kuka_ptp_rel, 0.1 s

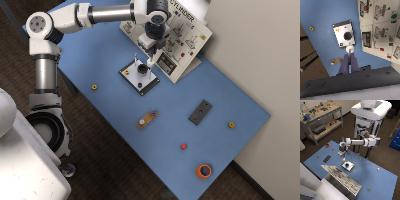R joints -58 107 75 99 71 100 46, 725 44 233, 1 -1 -100, 100 -1 1, 7. Torso joints 631. Base. Camera 304 -289 1021, 32 23 -92, 72 -69 8

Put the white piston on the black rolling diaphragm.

PTP_REL {A1 -1.20, A2 -1.46, A3 1.18, A4 1.15, A5 1.49, A6 -1.09, A7 0.70}
GRIP(0.0)
